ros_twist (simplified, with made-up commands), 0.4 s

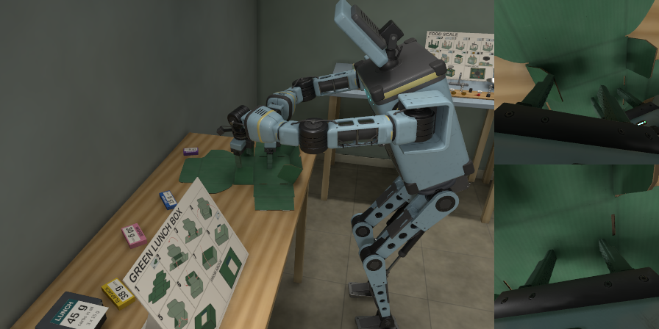R 531 -49 15, 1 0 -100, 1 -100 0, 74. L 634 40 78, -4 -25 -97, -42 -88 24, 76. Base. Camera 550 1523 904, 4 -87 -50, -100 -4 -2

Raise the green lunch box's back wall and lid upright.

right_twist: {linear: {x: 0.000, y: 0.000, z: 0.000}, angular: {x: 0.00, y: 0.00, z: 0.00}}
right_gripper: {position: 0.074}
left_twist: {linear: {x: -0.004, y: 0.083, z: 0.072}, angular: {x: 0.24, y: -0.19, z: -1.25}}
left_gripper: {position: 0.076}
cmd_vel: {linear: {x: 0.000, y: 0.000}, angular: {z: 0.000}}
